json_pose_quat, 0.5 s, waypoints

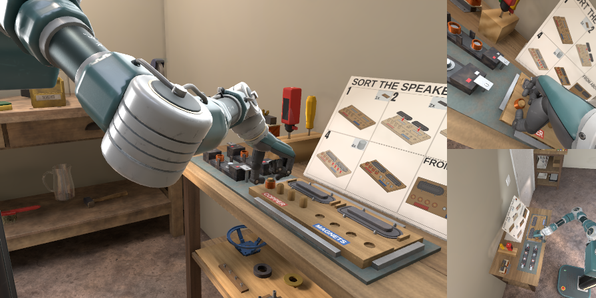R 509 -215 34, 1 0 -100, 100 0 1, 19, tips 16 23 106, 18 70 108, 7 44 67, -10 41 59, -22 41 53. Base. Camera 58 -802 334, 46 84 -28, 88 -48 0
{"arm": {"position": [0.509, -0.215, 0.034], "rotation": [0.003, 0.708, 0.706, 0.004], "gripper": 0.019, "thumb": [0.016, 0.023, 0.106], "index": [0.018, 0.070, 0.108], "middle": [0.007, 0.044, 0.067], "ring": [-0.010, 0.041, 0.059], "little": [-0.022, 0.041, 0.053]}, "base": [0.000, 0.000, 0.000]}

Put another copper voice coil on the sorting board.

{"arm": {"position": [0.506, -0.138, 0.066], "middle": [0.007, 0.044, 0.074], "ring": [-0.010, 0.040, 0.066], "little": [-0.021, 0.039, 0.058]}}
